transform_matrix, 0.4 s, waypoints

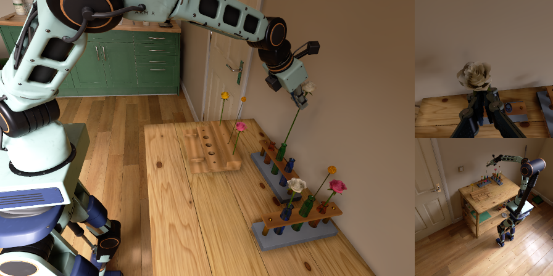R 758 12 1196, 68 18 -71, 21 -98 -5, 3. Base. Camera 319 -539 1491, 22 78 -58, 97 -21 9
matrix: 0.702 0.207 0.681 0.758 0.112 -0.977 0.181 0.012 0.703 -0.050 -0.709 1.196; gripper: 0.003
base: 0.000 0.000 0.000

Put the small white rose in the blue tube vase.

matrix: 0.698 0.163 0.698 0.773 0.067 -0.984 0.163 -0.036 0.713 -0.067 -0.698 1.170; gripper: 0.000
